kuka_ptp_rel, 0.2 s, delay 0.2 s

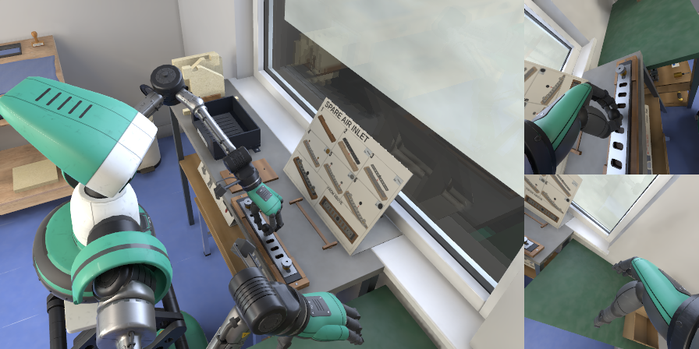R joints -55 81 118 103 96 -107 6, 329 -498 333, 0 0 -100, 100 0 0, 96, tips 15 -12 123, 21 106 124, 4 106 125, -13 107 122, -28 104 102. L joints 123 33 -115 116 86 -38 29, 444 -35 61, 1 0 -100, -53 85 0, 18, tips 18 -31 124, 23 -64 125, 5 -63 125, -10 -43 56, -22 -41 51. Torso joints 221. Base. Camera 123 -771 981, 29 69 -67, 92 -39 0

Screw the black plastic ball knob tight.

R: PTP_REL {A1 -0.02, A2 0.07, A3 -0.02, A4 0.00, A5 -0.03, A6 0.01, A7 0.05}
L: PTP_REL {A1 0.22, A2 -0.21, A3 0.07, A4 0.22, A5 -1.19, A6 -0.81, A7 2.91}
L: GRIP(21.6)
L: SET_thumb({thumb_x -0.4, thumb_y 1.8, thumb_z 0.0})
L: SET_index({index_x 0.3, index_y -2.5, index_z 0.0})
L: SET_middle({middle_x -0.1, middle_y -1.2, middle_z 0.3})
